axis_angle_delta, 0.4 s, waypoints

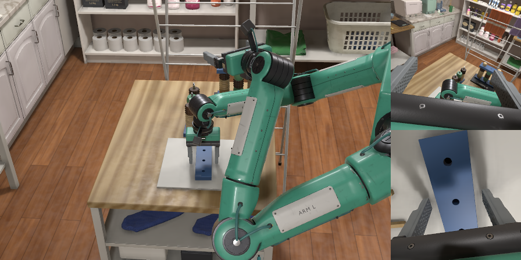R 666 -53 28, 0 1 -100, 94 35 0, 75. L 523 106 536, 71 -67 -20, -68 -73 2, 110. Base. Camera 136 1229 1135, 32 -75 -58, -93 -38 -3

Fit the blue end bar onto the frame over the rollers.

right position: 0.0 0.0 -0.4; rotation: -0.42 0.53 -0.74 0.8; gripper: 4.2
left position: 0.0 0.0 0.0; rotation: 0.36 -0.93 -0.08 0.1
base: 0.0 0.0 0.0
